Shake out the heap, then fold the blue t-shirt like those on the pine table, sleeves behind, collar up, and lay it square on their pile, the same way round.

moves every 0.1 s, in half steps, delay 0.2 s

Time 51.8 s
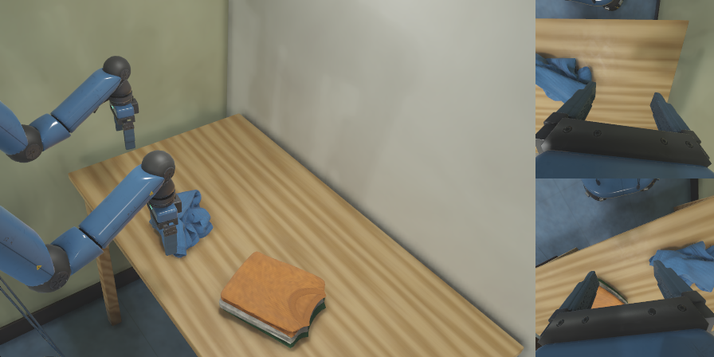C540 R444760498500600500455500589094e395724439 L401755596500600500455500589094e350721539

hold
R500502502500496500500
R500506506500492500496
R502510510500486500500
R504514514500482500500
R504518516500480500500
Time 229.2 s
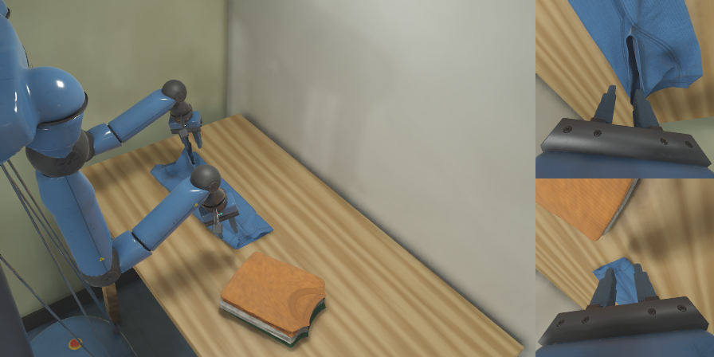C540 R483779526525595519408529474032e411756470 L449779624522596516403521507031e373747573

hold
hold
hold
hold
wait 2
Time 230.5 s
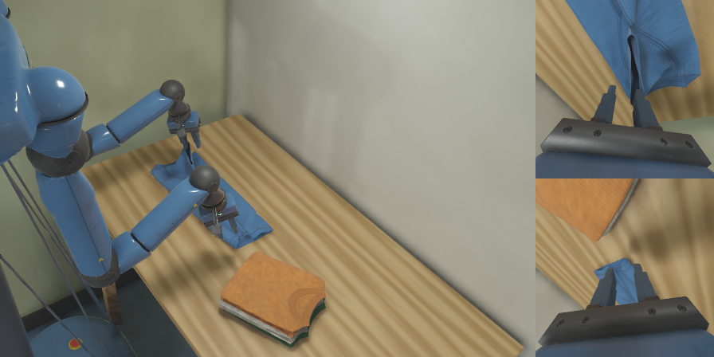C540 R483779526525595519408529474032e411756470 L448780624522596516402521507019e372747572

L494500500
L496500500
hold
hold
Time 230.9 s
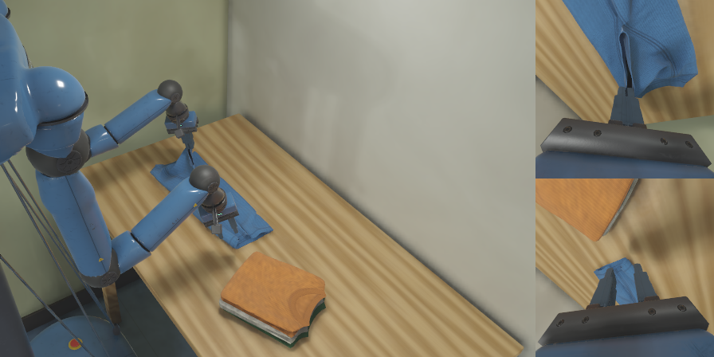C540 R483779526525595519408529474032e411756470 L446780624522596516402521507002e370748572

L502502500
L504506498498498502500
L508508494496498504500
L510512492496498504500
L512516490496496506500
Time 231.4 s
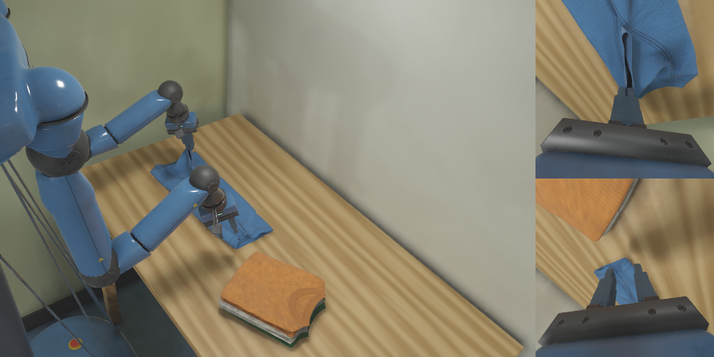C540 R483779526525595519408529474032e411756470 L447781624521597515402520506002e372747572

L514518490494494506500
L516518490494494506500
L516518492494496506500
L514518494494496506500
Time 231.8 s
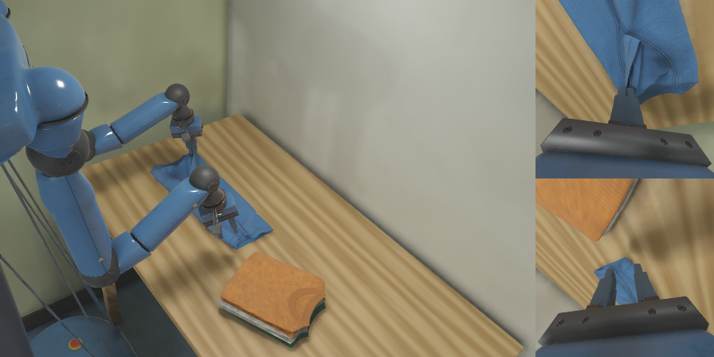C540 R483779526525595519408529474032e411756470 L450785622516598512401516502002e375745573

L510518494494496506500
L508516496494498506500
L510516500496498506500
L508518500496498506500
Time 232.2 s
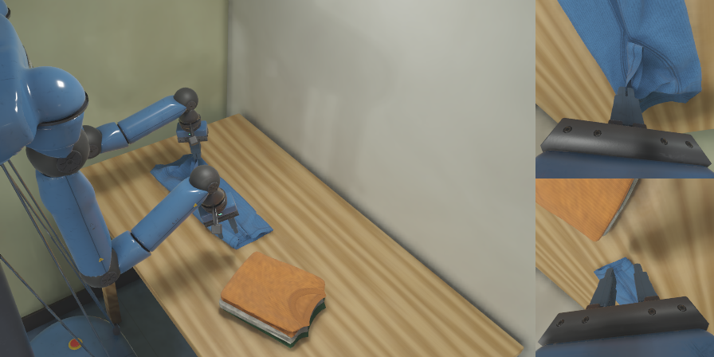C540 R483779526525595519408529474032e411756470 L453789621511599508401511499002e379743575

L508518500496498506500
L510518502496498506500
L510518502496498506500
L508518500496498504500
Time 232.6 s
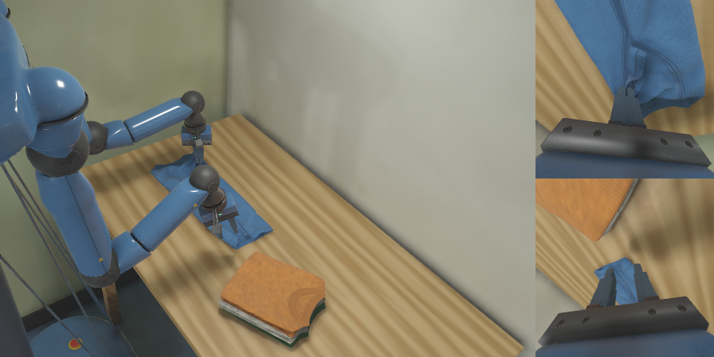C540 R483779526525595519408529474032e411756470 L455793621506600505400506497002e384740577

L508516500496498504500
L506514500496498504500
L506512500498500504500
L504510502498500504500
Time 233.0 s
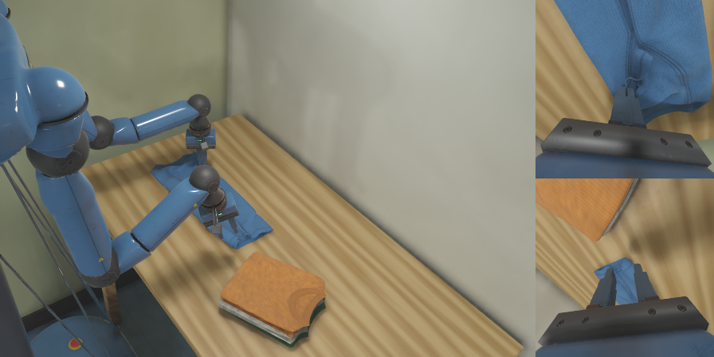C540 R483779526525595519408529474032e411756470 L457797621502600501400502495002e387737579

L504508502
hold
hold
hold
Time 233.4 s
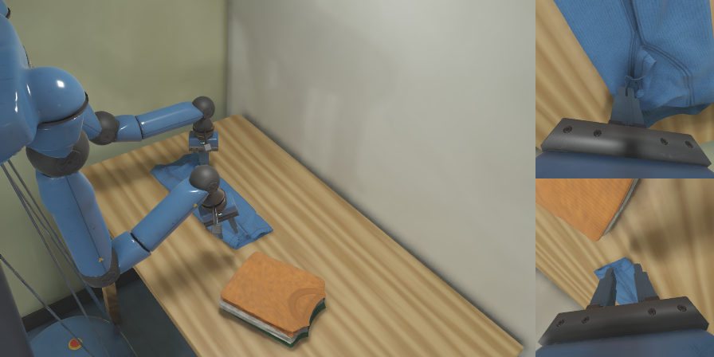C540 R483779526525595519408529474032e411756470 L458799622500600500400500495002e389735580

hold
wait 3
R504504508498496502500
R506508514496492506500
R510512520494490508500
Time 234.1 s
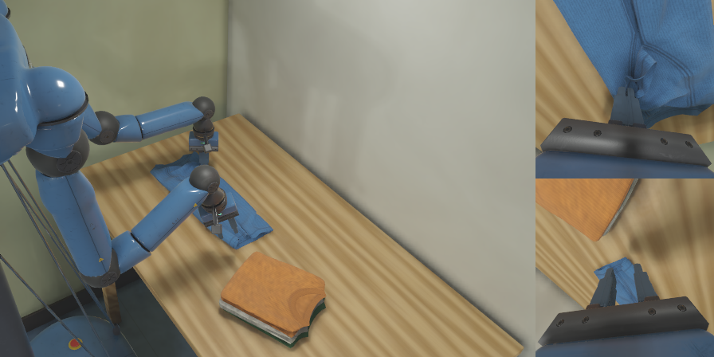C540 R483780526525595519408529473032e412756470 L458799622500600500400500495002e389735580

R512514524492488508497
R514516526490486508500
R514518528490486508500
R514520530490486508500
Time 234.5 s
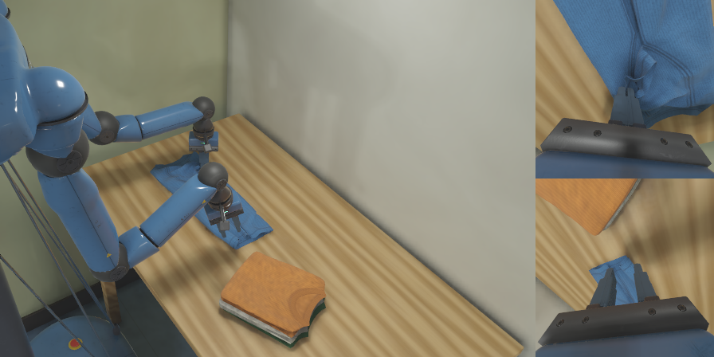C540 R485783531518597515409522464031e418754476 L458799622500600500400500495002e389735580

R514520530490486510500
R514520530492486510500
R516522528492484508500
R514522526492486508500
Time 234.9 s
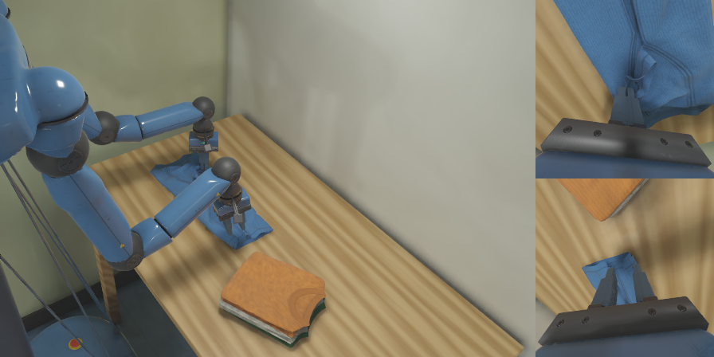C540 R489787537509599509413512453029e426752483 L458799622500600500400500495002e389735580

R512520524492488508500
R512520522492490506500
R510520518494490506497
R506518512
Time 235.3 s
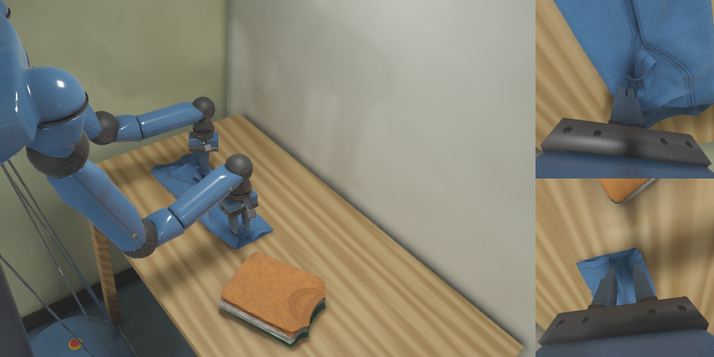C540 R492792543503600503418504443029e432748490 L458799622500600500400500495002e389735580

R504516506498496502500
R502514504
R500514502
R498516500
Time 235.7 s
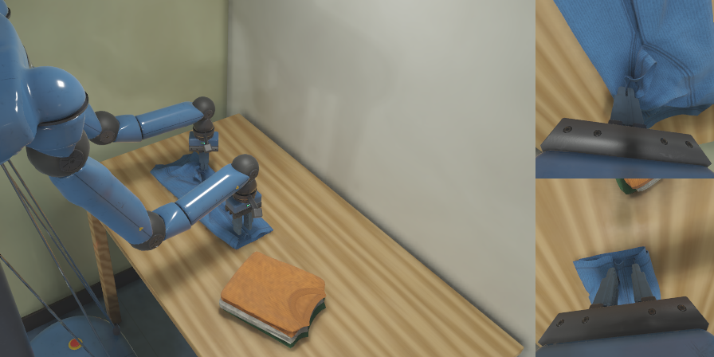C540 R493796546500600500420500440026e434746492 L458799622500600500400500495002e389735580

R498516498
R500516498
R500516500
R500514500
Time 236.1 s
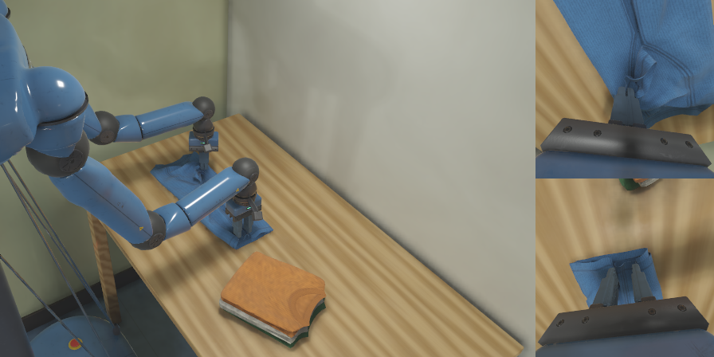C540 R493800546500600500420500440026e434747492 L458799622500600500400500495002e389735580

R500512500
R500508500
R500506500
hold
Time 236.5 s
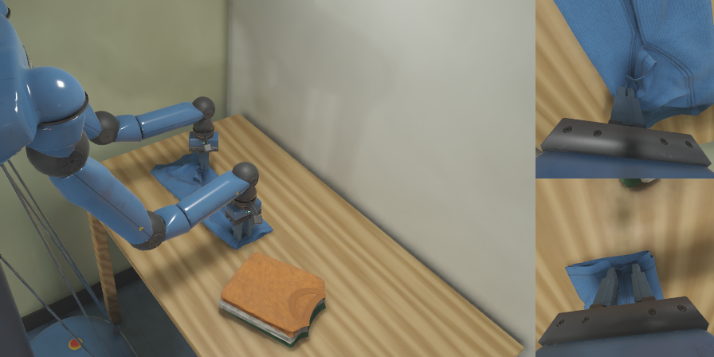C540 R493803546500600500420500440026e434747492 L458799622500600500400500495002e389735580

hold
hold
hold
R500500500500500500495
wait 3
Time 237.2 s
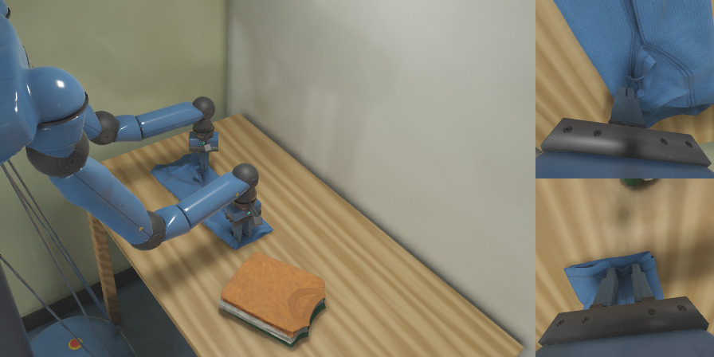C540 R493804546500600500420500440026e434747492 L458799622500600500400500495002e389735580

hold
hold
R498500500500500500494
hold
hold
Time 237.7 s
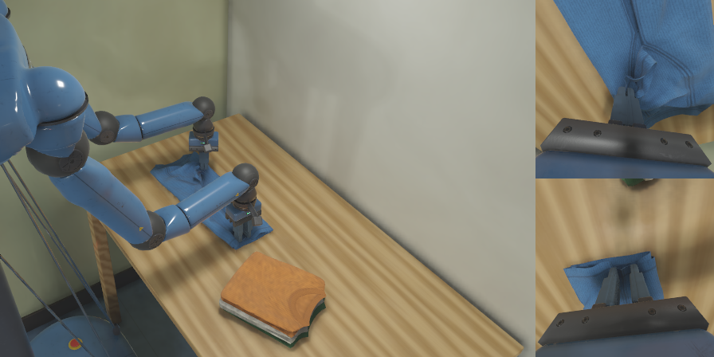C540 R493804546500600500420500440015e434747492 L458799622500600500400500495002e389735580

hold
R498498498500500500495
hold
hold
hold
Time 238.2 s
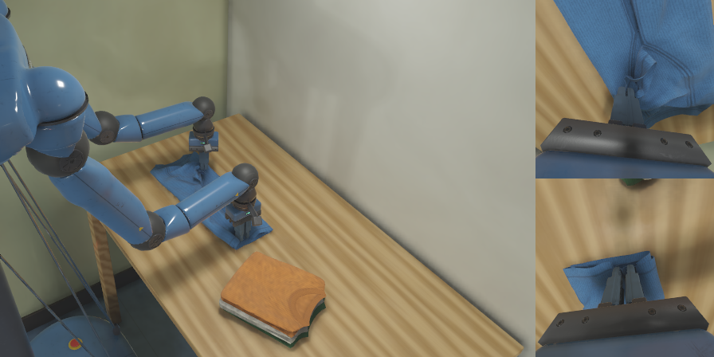C540 R493804545500600500420500440010e434747492 L458799622500600500400500495002e389735580

R500500500500500500497
hold
hold
hold
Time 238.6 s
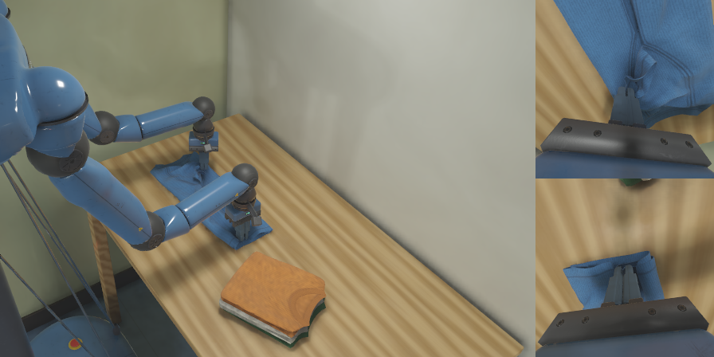C540 R493804545500600500420500440005e434747492 L458799622500600500400500495002e389735580

R500498498500500500495
hold
R498500500
hold
hold
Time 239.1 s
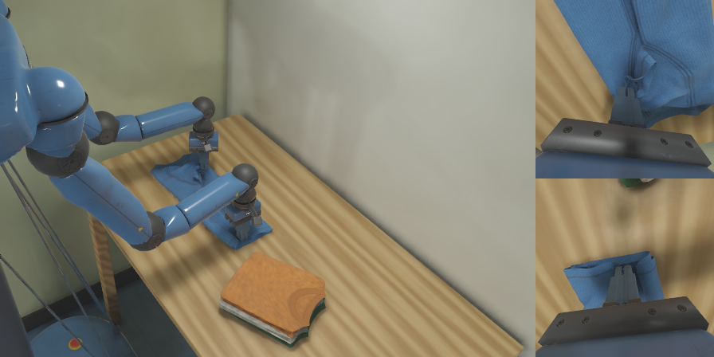C540 R493804545500600500420500440002e434747492 L458799622500600500400500495002e389735580

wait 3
R500498498 L498498498
R498494498 L496494498500498500500
R496490496 L494490496502496498500
R494486494 L492484494502496496500
R492482492 L490478492502496494500
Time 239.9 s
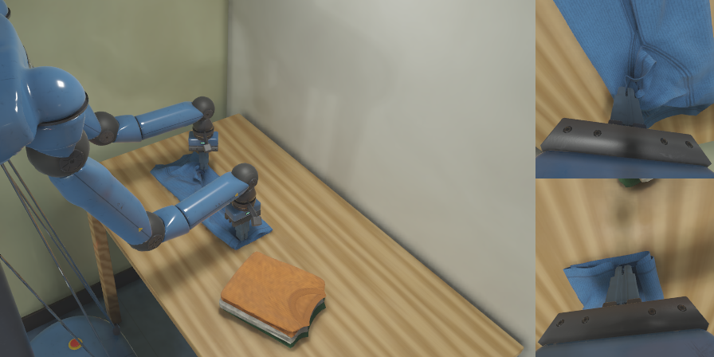C540 R492803545500600500420500440002e433747491 L457799621501600500400501494002e388736580

R492478490 L488474492504496494500
R492476490 L488474492504496494500
R492478492 L488474490504496496500
R492480494 L488478490504496496500
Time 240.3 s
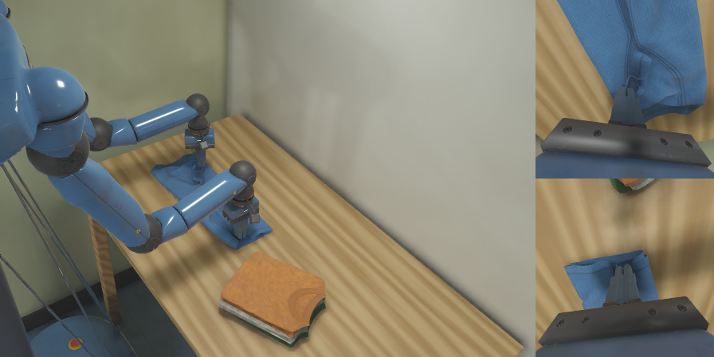C540 R491799543500600500420500440002e432748490 L455794620505600503401505491002e383741577

R494484494 L490480494502496496500
R496488496 L494486496502496498500
L498494498
L498500498500500500500
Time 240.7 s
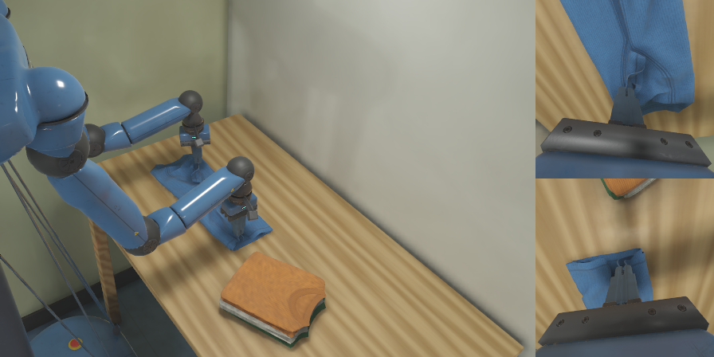C540 R489795542500600500420500440002e431749489 L453789618508599506401509489002e380743574

hold
L500500500
hold
hold
R496496496502500498500 L494490496502496496500
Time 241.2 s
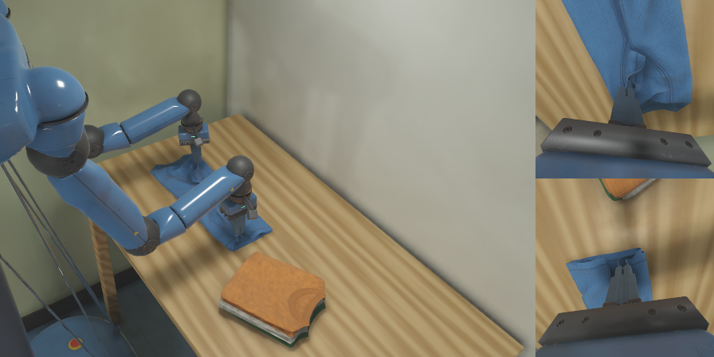C540 R489794542500600500420500440002e431749489 L453789618508599506401509488002e380743574

R492490492 L486480490502492494500
R490486488502500498500 L478472486502488492500
R488484486502500496500 L474468482504486488500
R484484482504500496500 L470468478504484486500
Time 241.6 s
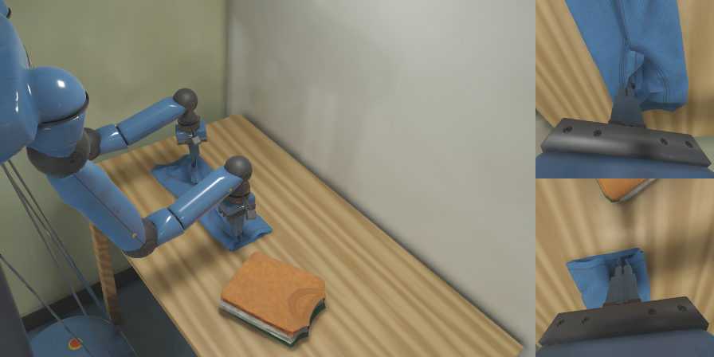C540 R488793540501600501420502440002e429750487 L450785616512599508402513483002e376746572

R484482482504500494500 L466466478504482486500
R484484482504500494500 L464468476506480486500
R484488484504500496500 L464472476506480486500
R484490484504500496500 L464478476504482486500
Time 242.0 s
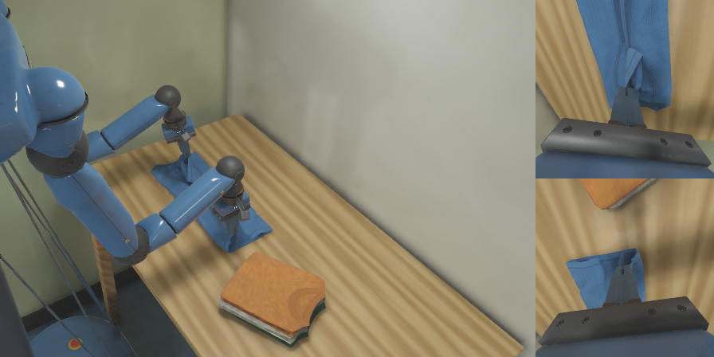C540 R485789536505600504420507440002e424752483 L443778611521597515408525471002e366751566

R484492484502500494500 L464486476504482488500
R486498484502500494500 L464494476502482492500
R486502486504500496500 L464500476500482494500
R486502486504500496500 L462504473498480494500
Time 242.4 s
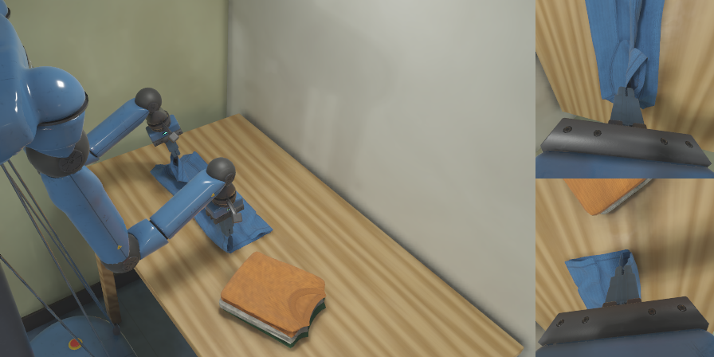C540 R481788533509599507421511440002e419754478 L435774605527594521415534459002e355754559

R486504486504500494500 L460506471498480494500
R486506486504500494500 L460506471500480496500
R486504486504500494500 L460506471500480496500
R486506486504500494500 L458508471498480494500
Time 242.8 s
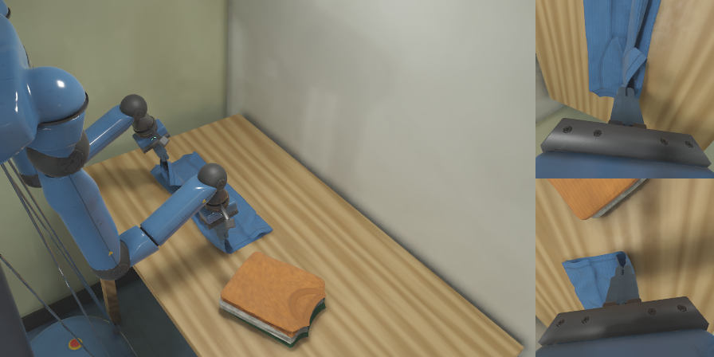C540 R478789530513599510421516440002e414755473 L426775599528593525424537447002e345756553

R486508488504500494500 L458508471498482494500
R486508488 L460510471500482496500
R486508488502500496500 L462510471500482496500
R486508488504500494500 L466510474498482496500
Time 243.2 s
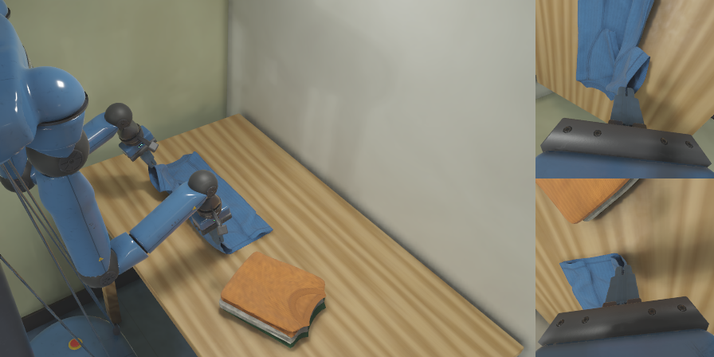C540 R475790527516598512422520441002e409756469 L417777592528592528434540436002e334756548

R486510490 L466512476498482496500
R488510490502500496500 L466516478498484498500
R488510490504500496500 L468518478500484500500
R486512490504500496500 L470522478500484500500
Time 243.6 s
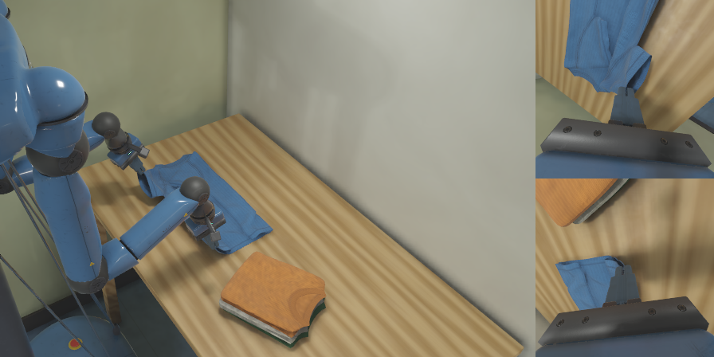C540 R473792524520597515423525441002e404756464 L410780587526591531444541428002e323755545

R488512490504500496500 L470526478500484500500
R490512490502500496500 L470530478500484500500
R488514490502500496500 L470532478500484500500
R490514492502500496500 L472532482500484500500
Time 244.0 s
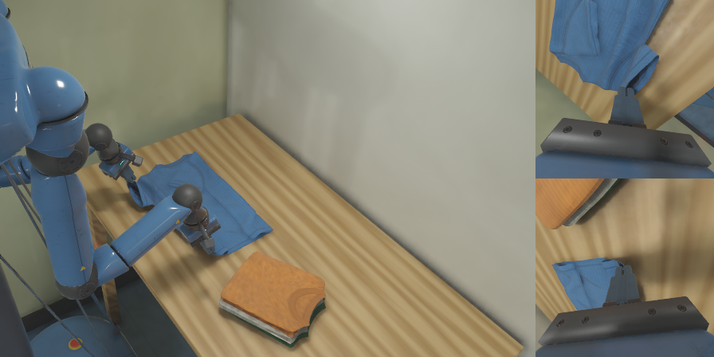C540 R470795522522596517423528442002e399756460 L403786582522591534454541421002e315753545

R490514492502500498500 L476530484500486500500
R492514494502500498500 L480528484498488500500
R492512494 L484524486498490500500
R492512494 L486524488498492502500
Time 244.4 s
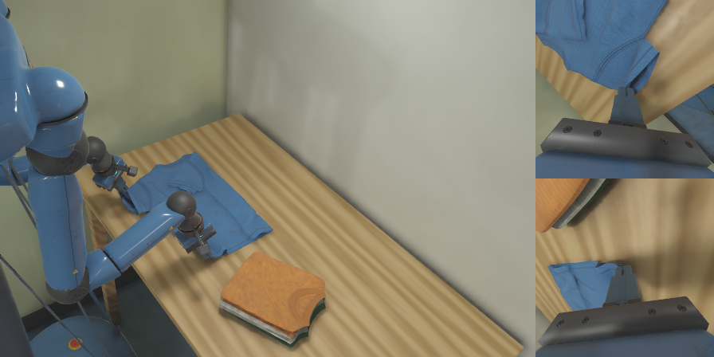C540 R468798520524595519424531443002e395756456 L398793578518591536463541417002e309751547

R494510496 L488522490498494502500
R494510496 L490520492498494502500
R494510496 L490520492498494502500
R496510496 L490518494498494502500
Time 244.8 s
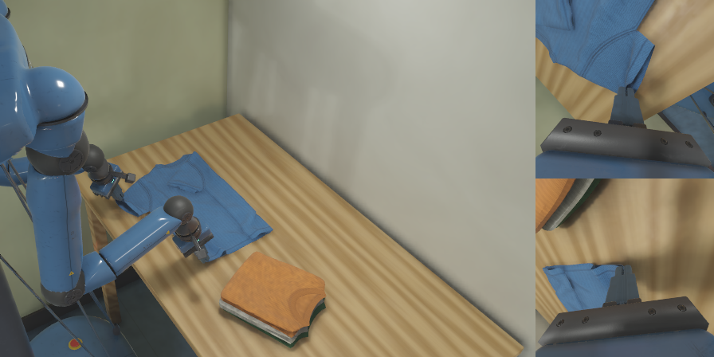C540 R466801519525595519424531443002e393755455 L395798575515592536467539414002e307751548

R496508498 L492516494498494502500
R498506498 L494512494
R498506498 L498508496
hold
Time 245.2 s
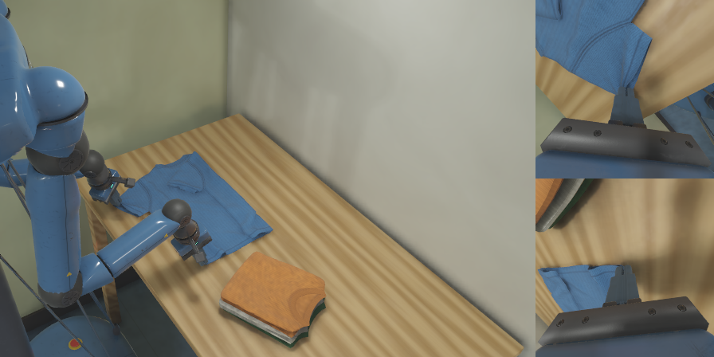C540 R466803518525595519424531443002e392755454 L393801574513593536469538413002e306750548

L500502500
hold
hold
L500498500500498500510
R496500498 L500498500500498500508
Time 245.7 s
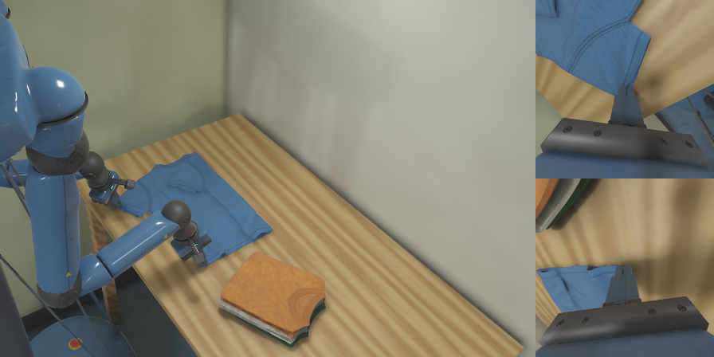C540 R465803518525595519424531443002e392755454 L393802574513593536469538413002e306750548

R494500494 L500498500
R494500494 L500498500500500500507
R494500494 L498496500
R492500494 L498494500500500500510
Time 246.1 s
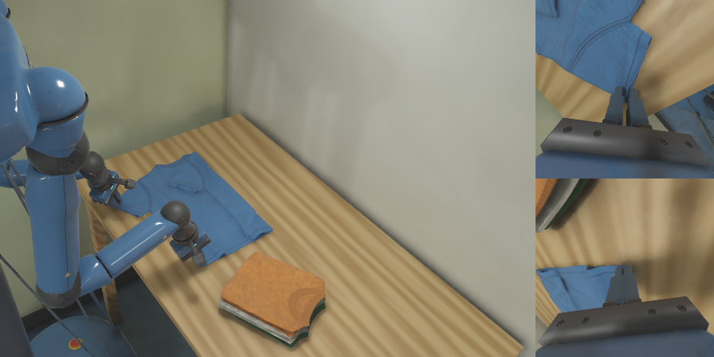C540 R465803518525595519424531443002e391755453 L393802574512593536470538412012e306750549

R494500494 L498492496
R494500496 L498486492500500500504
R494500496 L494480488
R496500496 L494478484500500500505
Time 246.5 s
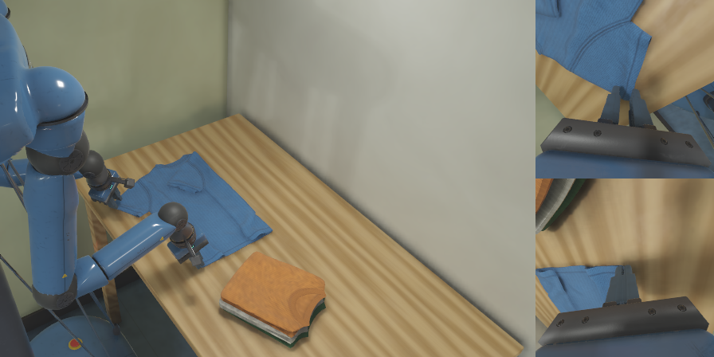C540 R463803516525595519424531443002e390754452 L393800573512593536470538412024e306750549

R496500498 L494482484
L496486488
R498500498 L502494494496500502500
R500500498 L510500498494500502503
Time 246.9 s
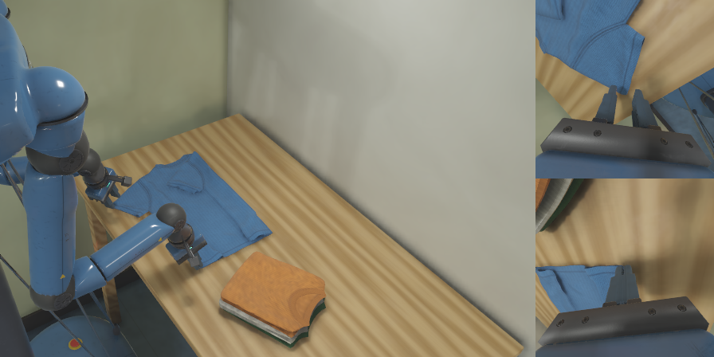C540 R462804516525595519424531443002e389754451 L392796570512593536470538412029e305750551

L514506502490500504500
L516508502486500506500
L520508504486500506500
L520510504486500504504
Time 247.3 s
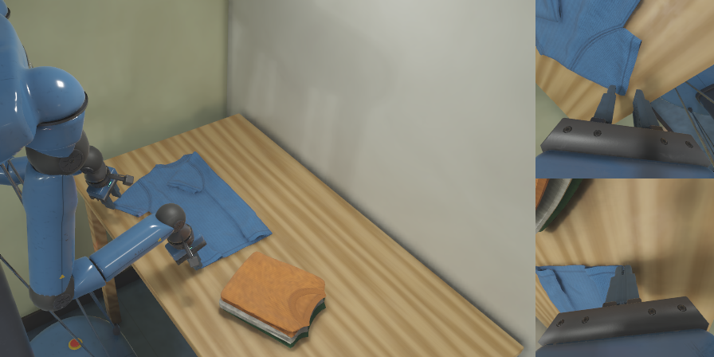C540 R462804516525595519424531443002e389754451 L394796570510595530469532410032e310752549

L516510504486500504500
L510510504488500504500
L506510502492500502500
L504512500496500502500
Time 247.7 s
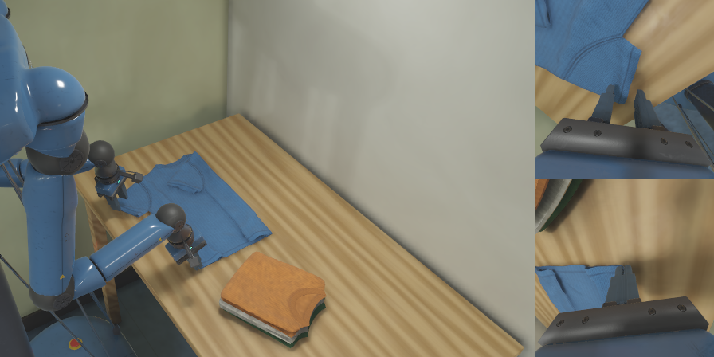C540 R462804516525595519424531443002e389754451 L398799571507598519468521407036e316754546

L500514500496500502500
L500514502496500502500
L500514502496500502500
L500512502
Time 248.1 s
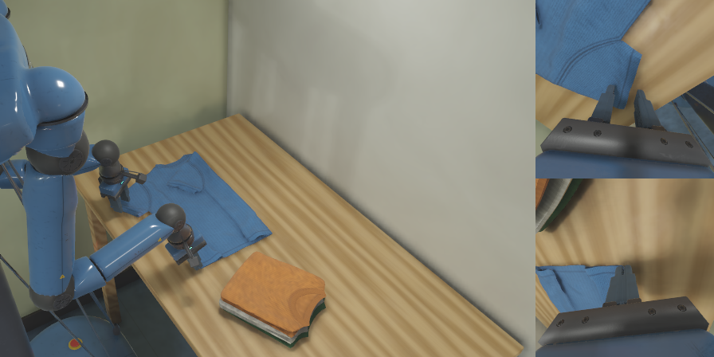C540 R462804516525595519424531443002e389754451 L398802571505599515468516407036e318754546

L500510502
L500508502498500500500
hold
L500502500
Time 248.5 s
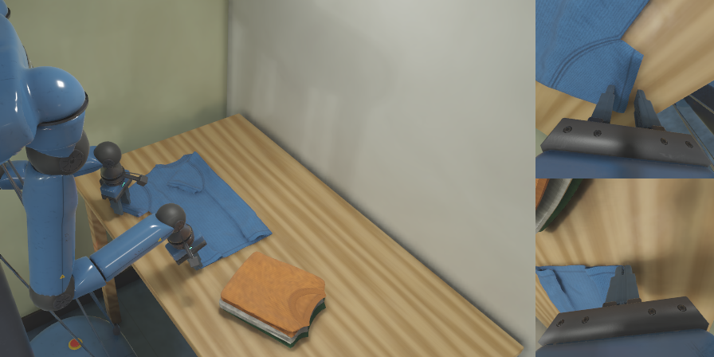C540 R462804516525595519424531443002e389754451 L398804572505599514468514406036e318754545

hold
hold
L500500500
L500502500500500500494
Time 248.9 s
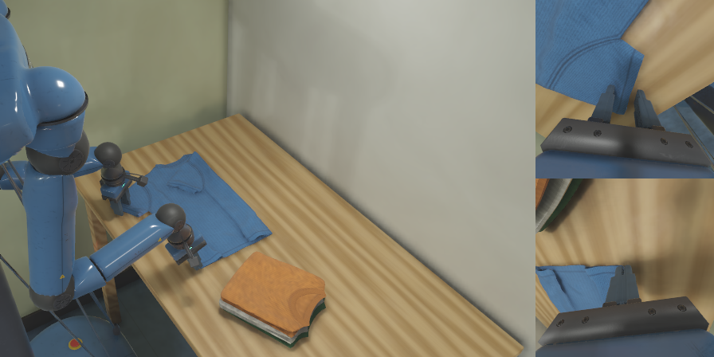C540 R462804516525595519424531443002e389754451 L398805572505599513468514406036e318754545

L500502502
L500500504500500500488
L502502504
L502502504502500500482
L502500504
L502500504500500500494
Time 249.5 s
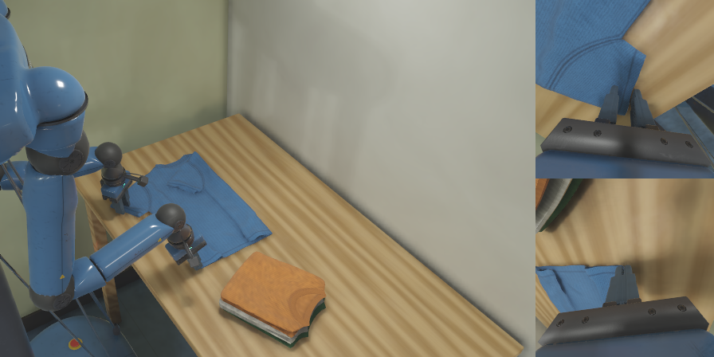C540 R462804516525595519424531443002e389754451 L399805572505599513468514406018e319754545

L502500504
R500500500 L500500504500500500496
L500500504
L502500504500500500495
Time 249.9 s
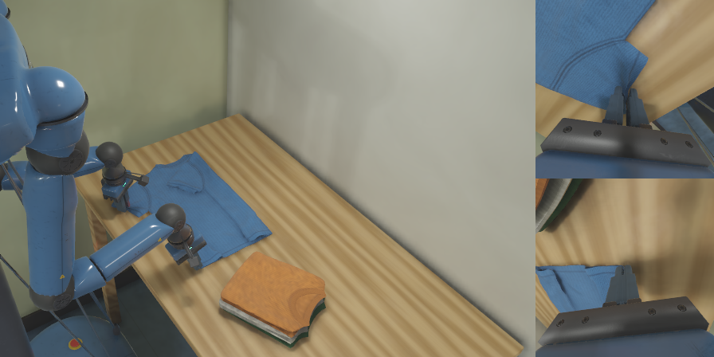C540 R462804516525595519424531443002e389754451 L399805573505599513468514406007e319754545

L502502504
L500502504
hold
hold
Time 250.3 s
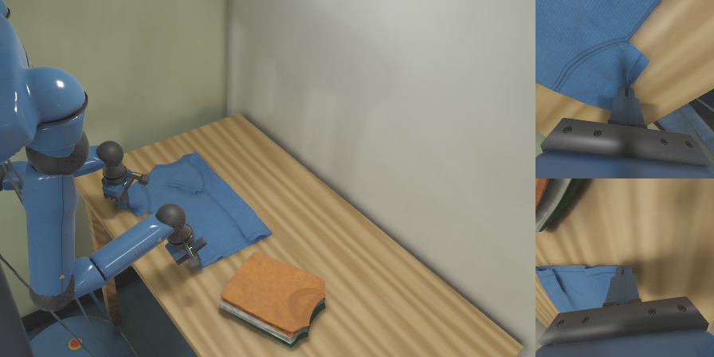C540 R462804516525595519424531443002e389754451 L399805574505599513468514406003e320754545

hold
L500502500
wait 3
R500496502 L500494502502502498500
R502490502 L502484502504504496500
R504486502500500502500 L506474504506504494500
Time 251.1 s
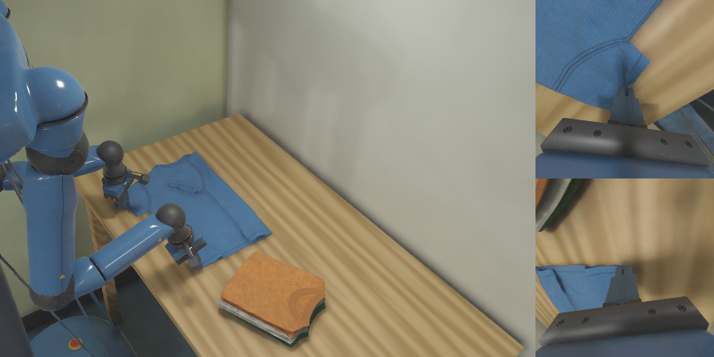C540 R462803516525595519424531443002e389754451 L399805574505599514468515407003e320754545

R504484502498500502500 L508466506508504494500
R506482504498500502500 L508462508508504494500
R508480506498500502500 L510462508510506492500
R508480506498500502500 L512462510510506492500
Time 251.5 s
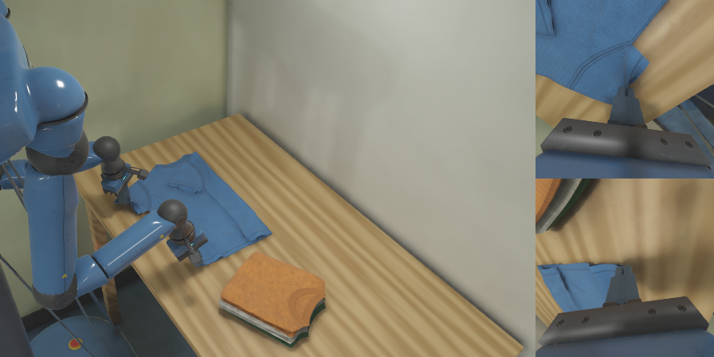C540 R463800516523596518424529442002e391755453 L401798576510598519465521409003e319754545

R506482506498500502500 L512464510510506492500
R508484506498500502500 L514468512506508494500
R510484506498500504500 L516470512504512496500
R512484508498500504500 L518468514504514496500
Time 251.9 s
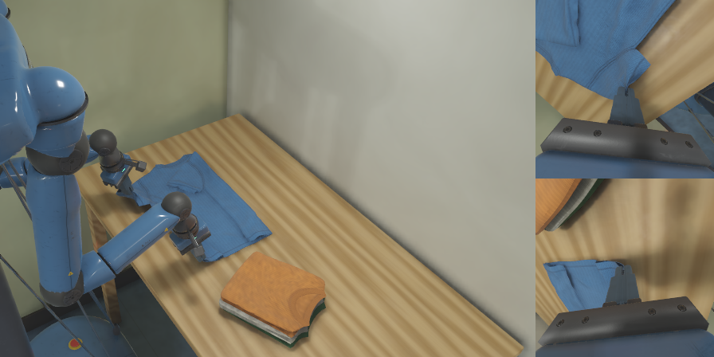C540 R465796518522596516423527442002e394755456 L404790578517596524462529412003e319754545

R512484508498500504500 L522468516506514496500
R512484508496500504500 L526468520504514496500
R514484510496500504500 L526470520504514496500
R516486512496500504500 L528474520504514496500
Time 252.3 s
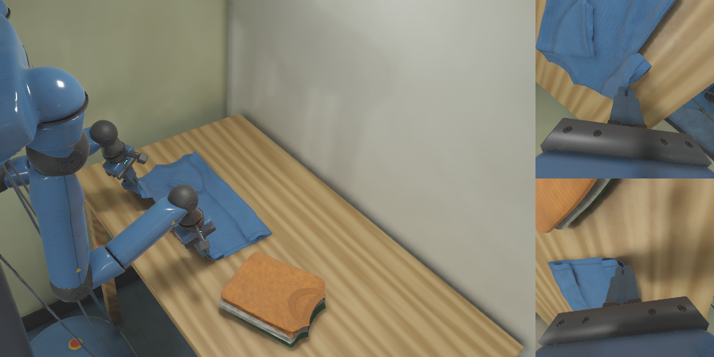C540 R467792520519597514423523441002e399756460 L408783582522594525454533418003e323755546

R516486512496500506500 L530476522506514496500
R516488510496500506500 L530480522506516496500
R516492510498500504500 L530486522504516496500
R516494510498500504500 L528492522502516500500
